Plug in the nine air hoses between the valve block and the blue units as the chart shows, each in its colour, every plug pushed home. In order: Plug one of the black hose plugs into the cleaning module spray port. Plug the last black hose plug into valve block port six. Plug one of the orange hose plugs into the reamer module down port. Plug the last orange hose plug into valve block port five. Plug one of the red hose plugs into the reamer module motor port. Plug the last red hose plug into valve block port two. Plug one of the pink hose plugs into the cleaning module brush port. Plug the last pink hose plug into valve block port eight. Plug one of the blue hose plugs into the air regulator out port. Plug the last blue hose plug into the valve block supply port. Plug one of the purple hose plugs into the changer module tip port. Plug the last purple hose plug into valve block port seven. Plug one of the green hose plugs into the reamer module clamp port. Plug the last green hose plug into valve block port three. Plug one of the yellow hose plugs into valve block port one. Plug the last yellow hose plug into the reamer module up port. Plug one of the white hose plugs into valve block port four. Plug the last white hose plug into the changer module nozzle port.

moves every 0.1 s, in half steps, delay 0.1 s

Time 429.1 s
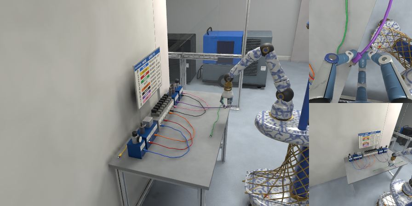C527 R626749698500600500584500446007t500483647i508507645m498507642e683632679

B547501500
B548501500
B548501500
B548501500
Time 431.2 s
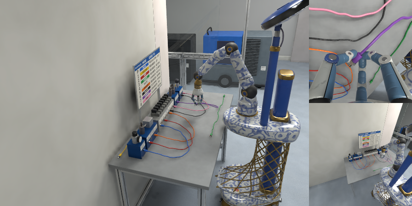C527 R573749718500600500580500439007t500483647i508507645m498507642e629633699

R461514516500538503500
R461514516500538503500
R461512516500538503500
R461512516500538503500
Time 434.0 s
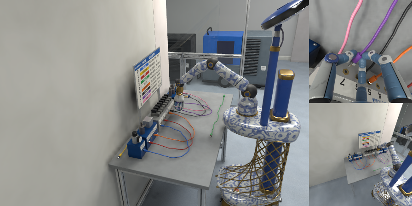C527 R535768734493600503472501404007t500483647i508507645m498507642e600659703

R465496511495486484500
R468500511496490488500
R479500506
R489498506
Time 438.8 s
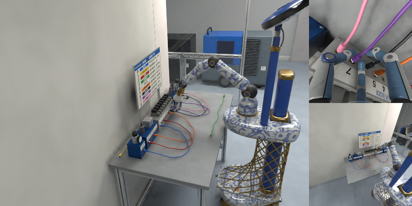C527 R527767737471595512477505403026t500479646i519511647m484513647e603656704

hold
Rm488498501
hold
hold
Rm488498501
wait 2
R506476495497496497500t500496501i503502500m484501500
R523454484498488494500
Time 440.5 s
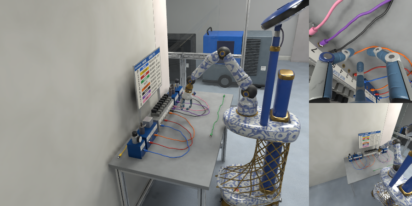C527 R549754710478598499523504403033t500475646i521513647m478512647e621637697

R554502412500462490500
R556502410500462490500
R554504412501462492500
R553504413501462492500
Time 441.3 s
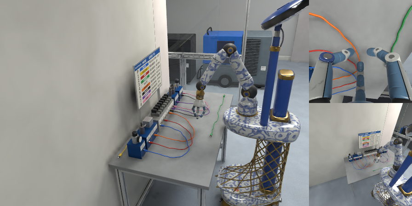C527 R571756673492600495571502430033t500475646i521513647m479512647e626629683

R553510416503462495500
R553514416503464495500
R550524418505464493500
R544532428505466493500
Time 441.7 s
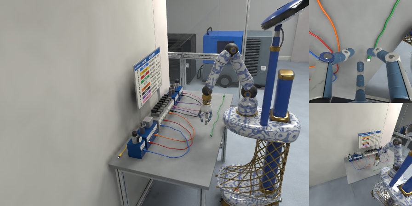C527 R582758655497600497588501452033t500475646i521513647m479512647e624629675

R529540453505472496500
R514540479502480499500
R505526493499488498500
hold
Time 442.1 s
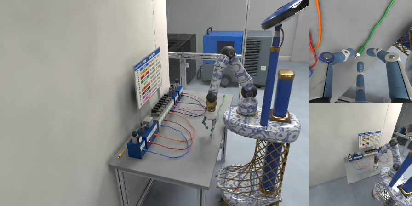C527 R588767646500600500595500469033t500475646i521513647m479512647e617632670

R500500500500500500500
hold
hold
R505522496500502500500e484510477
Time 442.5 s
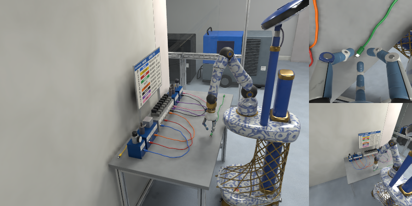C527 R588767646500600500595500470033t500475646i521513647m479512647e616633670

R510544490e466520461
R507548489500502500500e464524462
R503536497e473520473
R503524500e482514481
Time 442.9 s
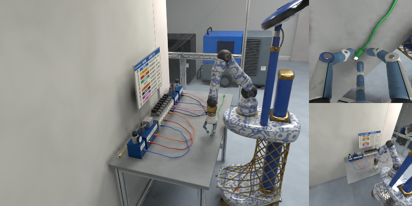C527 R589775644501600500595499469033t500475646i521513647m479512647e610637664

R500516500e489508486
Re494504492
hold
hold
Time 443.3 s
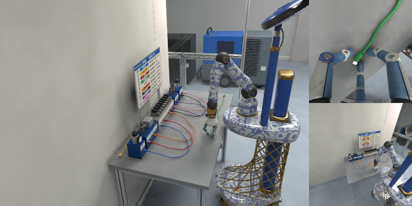C527 R589778644500600500595500468033t500476646i521513647m479512647e608638662

hold
Rt500504500i496497500m505497500
hold
Rt500504500i496497500
Rt500504500i495497500m505497500
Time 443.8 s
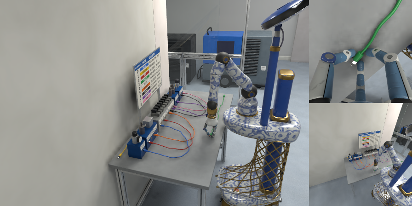C527 R589778644500600500595500468025t500479646i518510647m483510647e608638662

Rt500504500m505497500
Rt500504500i495498500m505497500
Rt500499500i495497500m505497500
Ri495497500m501499500
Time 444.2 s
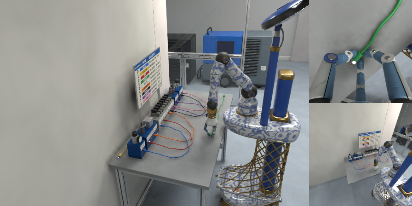C527 R589778644500600500595500468018t500481647i514508647m486508647e608638662

R500502500i494497499
Ri496498499m500500499
Rt500513494i485491490m516491490
Rt500524487i473484478m530483478
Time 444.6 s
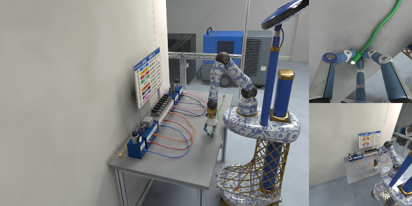C527 R589778644500600500595500468012t500481646i509506646m490506645e608638662

Rt500528484i470482473m531481474
Rt500522488i477485481m521485483
hold
hold
hold
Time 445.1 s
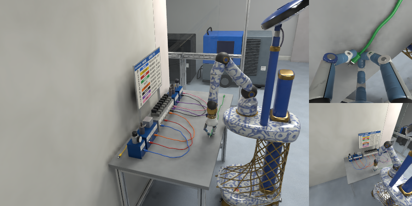C527 R589778644500600500595500468006t500482646i507505644m495505643e608638662

hold
R493478504500506500500
R484452505501514502500
R476434509501524502500t500524487i476485480m522485482
R469428510500532500500t500527485i473483476m525483478
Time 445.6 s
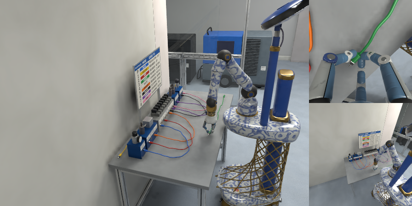C527 R586769645499600500591501459006t500482646i507505644m495505643e614634667

R455430511499536498500t500529482i470482472m527481474
R445438511499536498500t500530480i469481469m528481471
R434450510502536499500
R426460511502536499500t500530481i469481470
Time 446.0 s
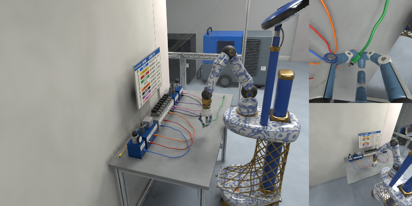C527 R575756648500600500578501437006t500483645i507505644m496506643e620630671

R421472510500536500500
R416480511500536500500t500528483i471482473m526482475
R417488509500536500500t500523487i476485480m521484482
R419492509501534502500t500526485i473483476m524483478
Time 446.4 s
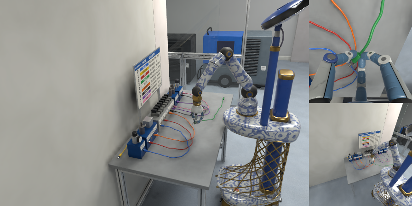C527 R558751650501600500559500419006t500483646i507505644m496506643e614634672

R435494509501528502500t500528482i470481472m527481474
R453494505501520502500t500524487i475484479m522484481
R474496503t500522488i477486481m520485483
R490498500498504501500
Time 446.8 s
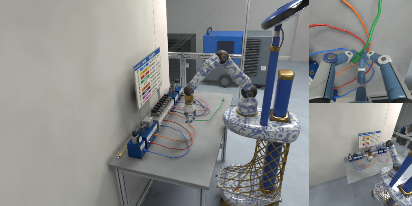C527 R547750651500600501546500411006t500482646i507505644m496506643e608638672

R500500500t500522488
hold
hold
hold
B501503500
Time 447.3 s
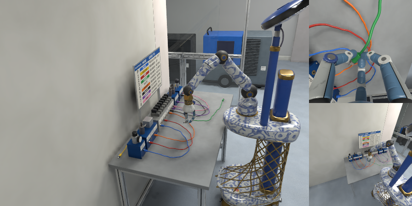C527 R547750651500600500545500411006t500482646i507505644m496506643e608638672

B501512500
B501524500
B501534500
B501537500
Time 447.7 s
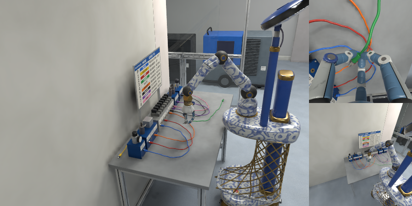C527 R545750645500600500545500411006t500482646i507505644m496506643e605638664

B501535500
B501526500
B501514500
hold
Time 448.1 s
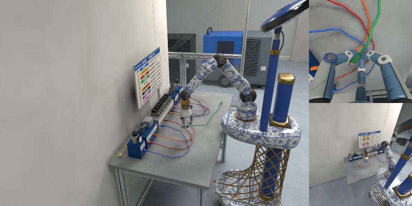C527 R539750633500600500545500411006t500482646i507505644m496506643e600638654

hold
hold
hold
hold
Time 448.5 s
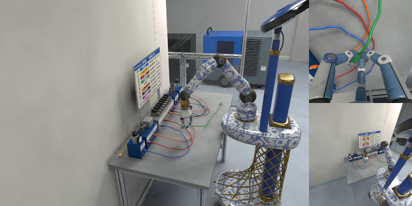C527 R539750633500600500545500411006t500482646i507505644m496506643e600638654

R475504507500508500500
R449510513500516500500
R433516519500526500500
R427518521500534503500
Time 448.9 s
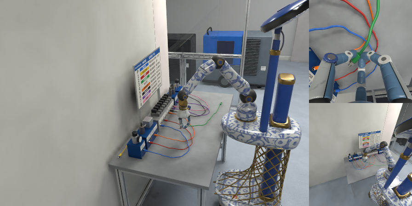C527 R532752635500600500538500408006t500482646i507505644m496506643e594643654

R424520521500538503500t500525486i474484478m523484480
R425522522500540503500t500528483i471482473m526482475
R425526522501540504500t500530480i469481469m528480471
R427528521503540503500t500530481
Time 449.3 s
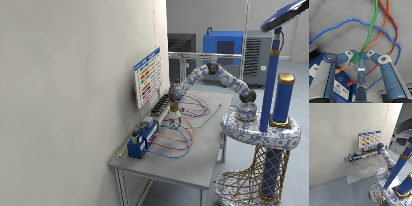C527 R516756639499600499511499401006t500483646i507505644m496506643e584654654

R430534521503538503500
R435540522501538504500
R448540519500532503500
R463536515500524503500
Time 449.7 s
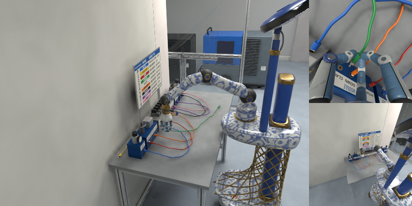C527 R502763644498600500483500401006t500483646i507505644m496506643e576669652

R481522508500514503500
R495508504501506502500t500528483i471482473m526482475
Rt500522488i476485481m520485483
Ri477486482
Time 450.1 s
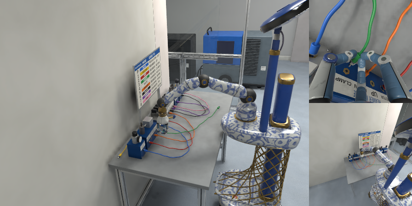C527 R499767645498600501475500403006t500483646i507505644m496506643e574673652

hold
R494498499t500522488
R484496500500502500500
R480498501
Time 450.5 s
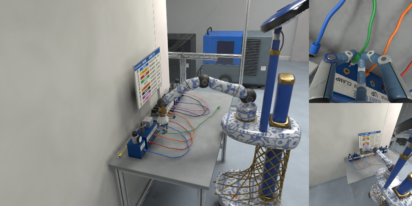C527 R498767645498600501475500403006t500482646i507505644m496506643e574674651

R481498505
R487500506
R488500504500502503500
R490500503502502506500
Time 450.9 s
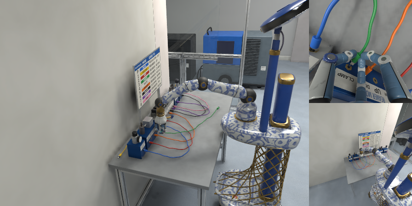C527 R494767646498600501474500403006t500482646i507505644m496506643e572678651

R494500502504500512500
R496500501504500512500t500523487i475485479m521484481
Rt500526484i472483475m524483477
R498498501501500502500t500529482i469481471m527481474
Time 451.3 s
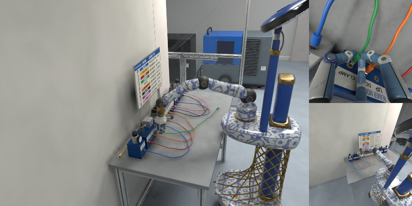C527 R493767646491600503473501404006t500482646i507505645m496506643e573674651

R498498501t500530481i468481469m528480472
hold
R497498500504500507500
R499496498508500519500
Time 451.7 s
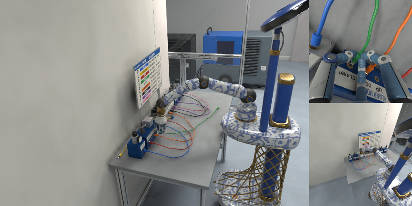C527 R493767647491600504473501404006t500482646i507505644m497506643e574673650

R500494500510502528500
R500494500511502530500
R500494500511500527500
R500494500511500527500
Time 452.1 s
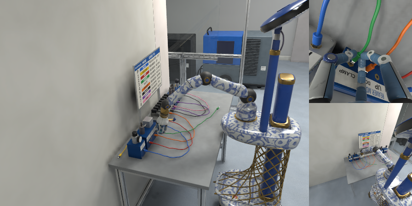C527 R493767647473596511472503404006t500482646i507505644m497506643e578663645

R497494503505500516500
R490494503497500497500
R485494507494500487500
R482496510
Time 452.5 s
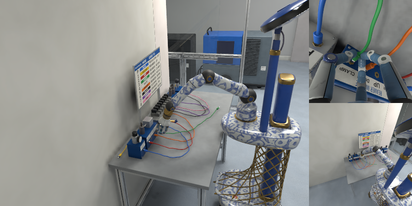C527 R492767647469594513471503404006t500482646i507504644m498506643e578663645

R481496508
R478496508
R476496509
R478496508
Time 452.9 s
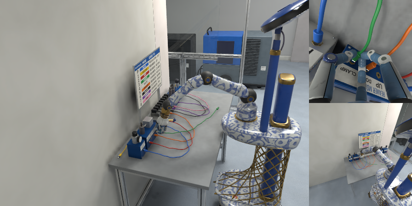C527 R490766647471595512471503404006t500482646i508504644m498506643e577666647

R490498503
R496498501
R503498500
R504498499
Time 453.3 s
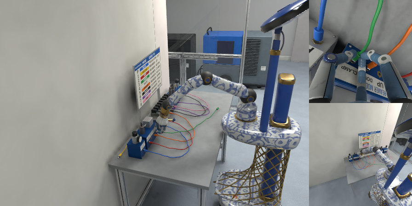C527 R490766647471595512471503404006t500482646i508504644m498506643e578665646

R506498498
Rt500528482i470482472m525481474
Rt500529482i469482472m526481473
Rt500531480i468481469m527480470
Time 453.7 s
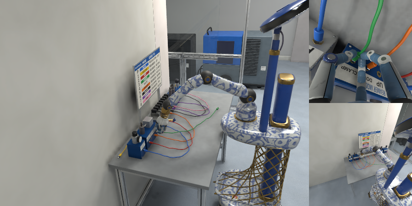C527 R491766647470595512472503404005t500482646i507504644m497506644e578664646

hold
R502498499
hold
hold
hold
R500498500
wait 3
R502498499t500530481i468482470m527481472
R502498499500500500500t500522488i478487482m517486483
R503498497t500508496i496498496m499497497
Rt500498501i509505502m486504503
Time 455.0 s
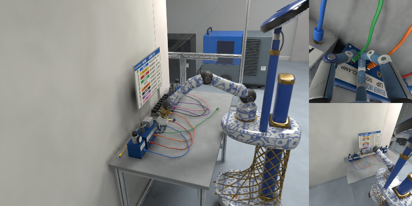C527 R491766647471595512472503404006t500482646i507505644m497506643e578664646

Rt500497501i512506503m486504504
R502500499i513506503m488504504
Rt500499500i507503501m490503502
Ri501501500m491503501
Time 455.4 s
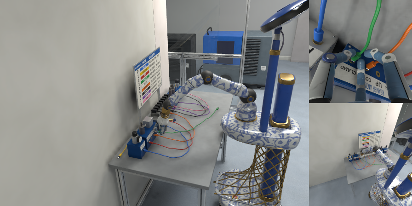C527 R491766647470595512472503404023t500479647i518511647m487509646e578664646

Ri499499500m491502501
hold
Rm492502501
hold
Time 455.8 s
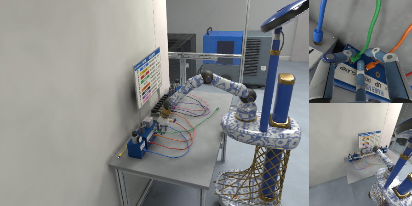C527 R492767647470595512472503404026t500479647i518510647m483511647e578664646

Rm492501502
Rt500501500
Rm492501502
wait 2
R510478497499508496500t500497500i502502500m490501500
R530456496499514496500t500495500i503502500m489502500
R558448507498522494500t500496500m492502499
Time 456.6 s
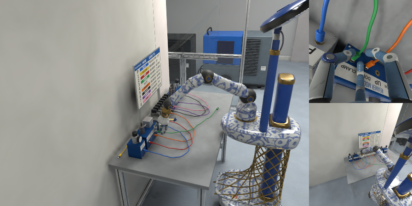C527 R494762646471595513468503405033t500477647i520511647m474512647e581659645

R581450524498530494500m501501499
R591464542498536494500m505499500
R595476554496536493500m506499500
R593488563496536493500
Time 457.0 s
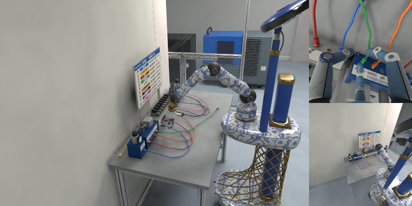C527 R512755654478596516447502415035t500475647i521512647m476513647e591646645

R591494568496536493500
R590498566495536494500
R588500570495536494500
R589500572495536494500
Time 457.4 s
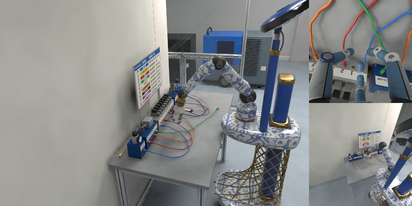C527 R531754668485597517427501431034t500475647i521512647m478512647e600638649

R589502572495536494500
R589502572496536495500
R588502570496536495500
R588502570495536497500
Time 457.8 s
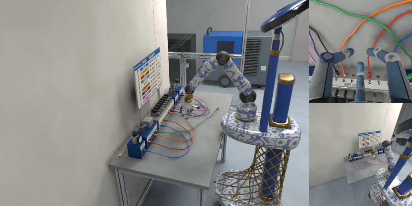C527 R551755683492598517412501452034t500475647i521512647m478512647e607633655

R587502569495536497500
R587502569495536497500
R586502567495534497500
R587502569493534498500
